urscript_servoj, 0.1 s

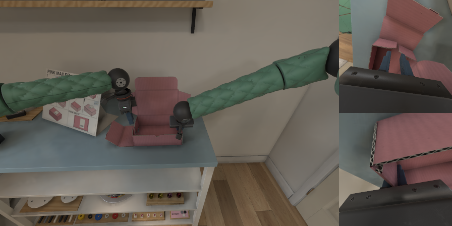R joints 108 32 -125 117 57 -60 98, 756 -77 31, 50 0 -87, -1 100 0, 10. L joints 90 47 -90 111 92 -84 -17, 732 165 113, -1 -10 -100, 99 16 -2, 25. Torso joints 608. Base. Head -2 35. Camera 152 -2 564, 81 -3 -58, -3 -100 0
servoj([1.8799, 0.5525, -2.1877, 2.0455, 0.9945, -1.0456, 1.7086]) # right
rq_move(231) # right
servoj([1.5621, 0.8242, -1.5792, 1.9303, 1.6011, -1.4709, -0.3037]) # left
rq_move(197) # left
set_torso([0.608])
set_base([0.000, 0.000, 0.0000])
set_head([-0.0333, 0.6114])

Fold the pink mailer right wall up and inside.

servoj([1.8855, 0.5689, -2.1913, 2.0514, 0.9970, -1.0462, 1.7036]) # right
rq_move(243) # right
servoj([1.5701, 0.8663, -1.5724, 1.9330, 1.6487, -1.4484, -0.0732]) # left
rq_move(255) # left
set_torso([0.606])
set_base([0.000, 0.000, -0.0002])
